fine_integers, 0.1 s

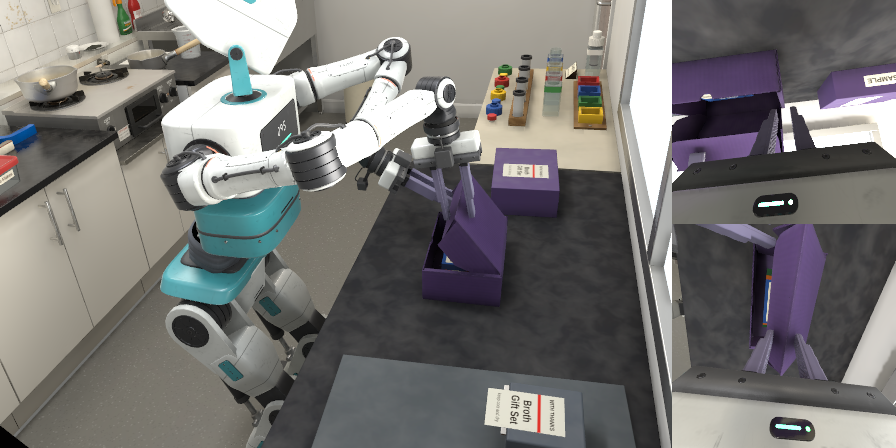R 543 -51 178, 19 0 -98, 98 1 19, 40. L 498 120 114, 88 3 -48, -4 100 -1, 24. Base. Camera 674 -1188 832, -29 81 -51, 95 29 -8
54252,-5123,17829,21115,21353,2060,3954,49793,12012,11415,-511,20735,105,2375,0,0,0

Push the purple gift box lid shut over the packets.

54022,-5269,17015,20883,20942,2574,3888,50194,16622,12601,-533,22614,133,2374,2,-3,-2
